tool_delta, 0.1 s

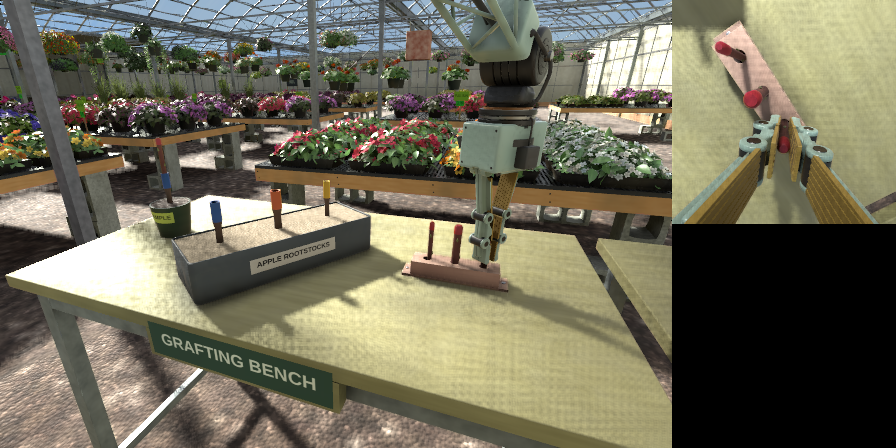R 287 299 631, 0 100 0, 88 0 47, 11. Camera 1173, -1 36 93, 100 2 0

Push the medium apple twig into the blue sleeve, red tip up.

R500500490500500500490
